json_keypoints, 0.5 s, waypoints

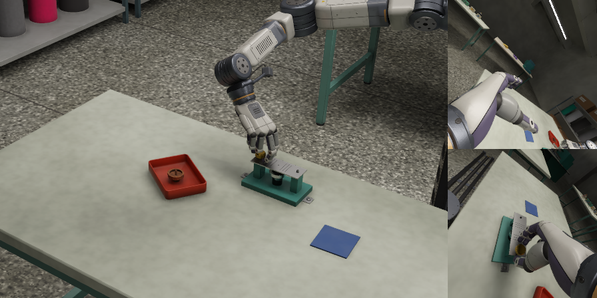R 388 -585 87, 0 1 -100, 62 79 0, 34, tips 15 22 124, 24 71 125, 6 72 125, -10 40 66, -21 39 59. L 634 83 284, -8 -100 0, -99 8 -7, 96, tips 15 12 123, 21 -106 124, 4 -106 125, -13 -107 122, -28 -104 102. Base. Camera 1983 -363 1082, -84 -17 -52, -22 97 4
{"right": {"points": [388.8, -585.6, 206.9, 371.7, -606.1, 86.9, 405.1, -563.6, 87.0], "thumb": [14.8, 22.4, 124.3], "index": [24.0, 71.0, 125.3], "middle": [5.9, 72.0, 125.3], "ring": [-9.6, 40.4, 65.7], "little": [-20.9, 39.4, 59.5]}, "left": {"points": [643.3, 202.5, 284.1, 576.0, 87.6, 280.1, 691.3, 78.3, 287.7], "thumb": [15.0, 12.0, 123.1], "index": [21.1, -105.6, 124.2], "middle": [4.0, -106.2, 125.3], "ring": [-12.6, -106.9, 121.5], "little": [-28.1, -104.4, 102.2]}, "base": [0.0, 0.0, 0.000]}

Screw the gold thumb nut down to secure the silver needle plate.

{"right": {"points": [388.1, -586.1, 208.4, 381.7, -612.6, 88.4, 395.1, -560.0, 88.3], "thumb": [15.0, 21.8, 124.2], "index": [24.1, 71.0, 125.3], "middle": [5.9, 71.9, 125.3], "ring": [-9.6, 40.5, 65.7], "little": [-20.6, 39.5, 59.6]}, "left": {"points": [643.2, 203.0, 284.3, 575.9, 88.0, 280.3, 691.2, 78.7, 288.0]}}
